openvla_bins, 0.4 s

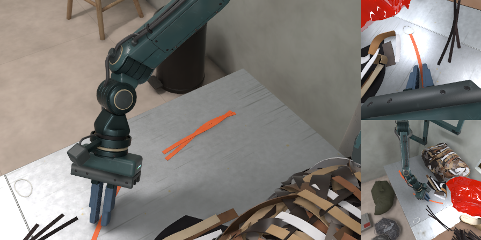R -142 172 756, -16 97 20, -96 -20 18, 10. Camera 686, 0 -68 -73

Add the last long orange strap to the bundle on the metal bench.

129 117 117 128 128 128 23
